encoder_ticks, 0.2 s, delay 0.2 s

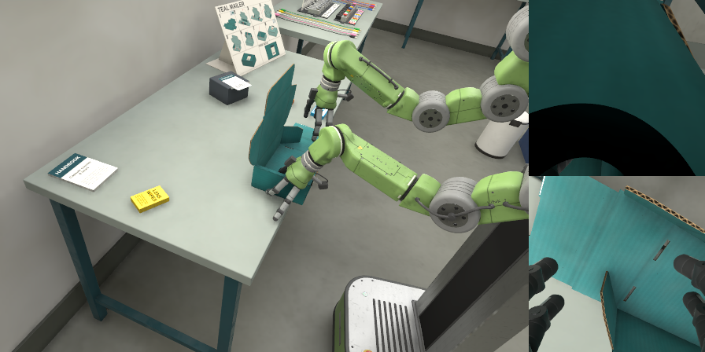R joints 11 -4 50 67 51 -139 -66, 514 -296 894, 7 -6 -100, -30 95 -7, 97, tips 19 -57 147, 18 56 147, -18 69 146, -18 -58 147. L joints -28 10 20 67 12 -84 -40, 598 -19 808, 49 -2 -87, 5 100 1, 126, tips 18 101 131, 18 -102 129, -18 -12 141, -18 8 148. Torso joints 730. Base. Camera 597 738 1506, 4 -76 -65, -98 -17 13
2176,2000,2618,2811,2627,462,1295,97,19,-57,147,18,56,147,-18,69,146,-18,-58,147,1731,2157,2280,2813,2183,1087,1597,126,18,101,131,18,-102,129,-18,-12,141,-18,8,148,730,0,0,2048

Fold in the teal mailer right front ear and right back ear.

2267,1944,2643,2865,2772,357,977,97,19,-57,147,18,57,147,-18,62,147,-18,-57,147,1736,2159,2258,2798,2167,1134,1577,126,18,101,131,18,-104,127,-18,-6,139,-18,-7,142,729,0,0,2048
